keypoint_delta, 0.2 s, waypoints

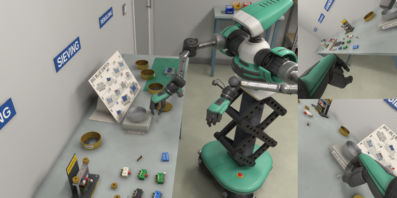R 21 902 1266, -13 99 -3, -97 -13 -21, 7, tips 15 31 125, 15 63 126, 7 44 74, -10 40 66, -21 39 59. L 290 829 1065, -6 99 -13, 80 12 59, 6, tips 15 -32 124, 15 -62 125, 6 -44 74, -10 -40 66, -21 -39 60. Base. Camera 953, -1 54 84, 100 2 0

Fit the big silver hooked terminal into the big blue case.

R500517500495500499504502501t500500500i500500499m500500500r500500499l500500500 L500500500500500500500500500t500500500i500500500m500500500r500500499l500500500 B500500500
